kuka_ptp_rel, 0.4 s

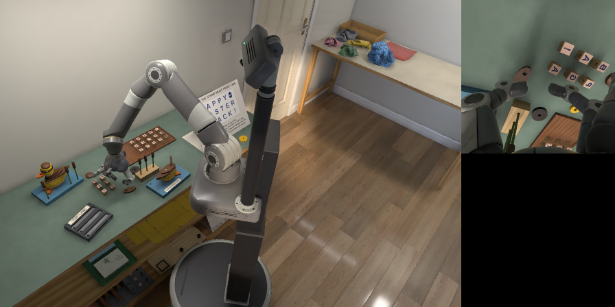R joints 33 51 26 108 -54 34 30, 566 -106 886, 3 -1 -100, 97 -24 3, 34, tips 0 -30 158, 30 124 157, 0 27 160, -30 124 157. Torso joints 885. Base. Camera -22 1038 2202, 4 -74 -67, -99 -12 8

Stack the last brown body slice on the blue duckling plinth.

PTP_REL {A1 -4.85, A2 -2.37, A3 -6.05, A4 3.06, A5 6.73, A6 -4.70, A7 22.70}
